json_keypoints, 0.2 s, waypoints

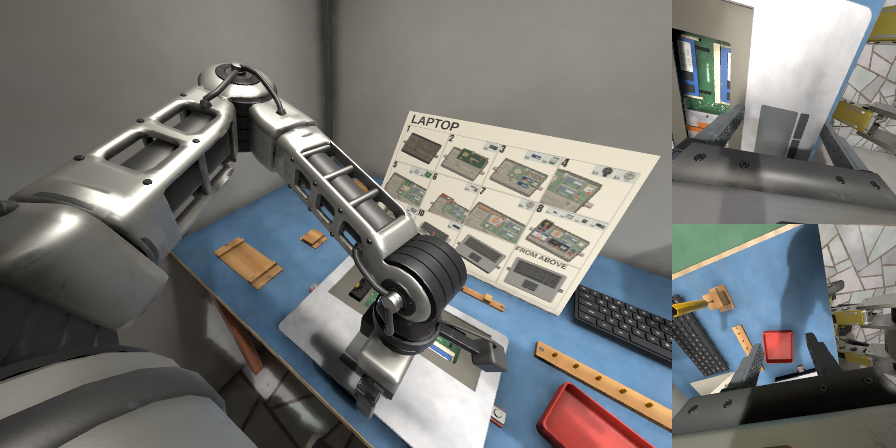R 289 -289 196, 0 0 -100, -98 18 0, 59. L 271 61 39, 0 0 -100, -100 9 0, 106. Base. Head 33 39. Camera 112 47 423, 65 42 -63, 54 -84 0
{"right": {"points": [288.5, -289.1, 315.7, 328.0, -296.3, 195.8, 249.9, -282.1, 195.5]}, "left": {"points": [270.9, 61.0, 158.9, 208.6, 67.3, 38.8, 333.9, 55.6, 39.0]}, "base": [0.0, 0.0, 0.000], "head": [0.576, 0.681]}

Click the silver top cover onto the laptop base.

{"right": {"points": [288.6, -289.1, 315.6, 328.0, -296.3, 195.7, 250.0, -282.1, 195.4]}, "left": {"points": [270.5, 61.3, 158.9, 213.5, 66.9, 38.6, 328.7, 56.2, 39.2]}, "base": [0.1, -0.1, 0.000]}
